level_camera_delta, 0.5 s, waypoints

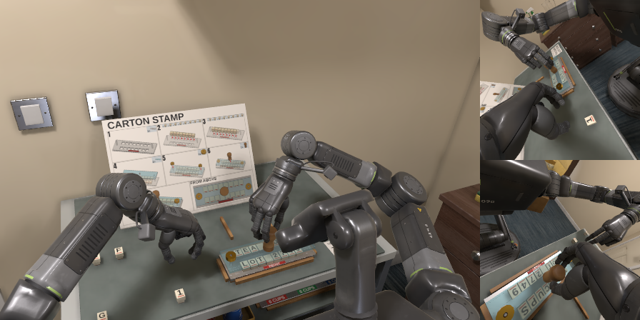R 96 622 695, -1 100 -2, -65 -2 -76, 36, tips 15 21 124, 24 72 125, 6 72 126, -10 40 66, -22 39 59. L -106 613 599, 0 100 0, -89 0 -45, 33, tips 15 -23 124, 24 -71 126, 7 -71 126, -10 -41 65, -21 -39 59. Base. Camera 723, 2 52 85, 100 -4 0

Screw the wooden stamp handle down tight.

R499501500500400500501t499500500i500499500r500500500l500500500 L499500500500500500499t500500500i500500500m500500500r500500500l500500500 B500500500
